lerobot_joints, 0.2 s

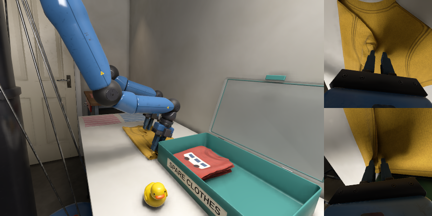R joints -7 17 67 3 -104 98, 449 -161 809, -36 1 -93, 93 -1 -36, 20. L joints -11 34 39 3 -91 -80, 529 115 809, -31 0 -95, 95 -1 -31, 20. Torso joints 763. Base. Camera 108 -752 1169, 51 83 -22, 86 -51 6
{"right_j1.pos": -6.8, "right_j2.pos": 16.9, "right_j3.pos": 66.5, "right_j4.pos": 2.9, "right_j5.pos": -104.2, "right_j6.pos": 97.6, "right_grip.pos": 21, "left_j1.pos": -11.1, "left_j2.pos": 34.3, "left_j3.pos": 39.1, "left_j4.pos": 3.3, "left_j5.pos": -91.2, "left_j6.pos": -79.8, "left_grip.pos": 22, "t1.pos": 763.3, "forward.pos": 0.0, "left.pos": 0.0, "turn_left.pos": 0.0}

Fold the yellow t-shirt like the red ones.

{"right_j1.pos": -6.8, "right_j2.pos": 16.7, "right_j3.pos": 67.6, "right_j4.pos": 2.6, "right_j5.pos": -102.0, "right_j6.pos": 97.5, "right_grip.pos": 21, "left_j1.pos": -11.1, "left_j2.pos": 33.4, "left_j3.pos": 40.9, "left_j4.pos": 2.7, "left_j5.pos": -89.3, "left_j6.pos": -79.8, "left_grip.pos": 22, "t1.pos": 763.3, "forward.pos": -0.1, "left.pos": -0.1, "turn_left.pos": 0.0}
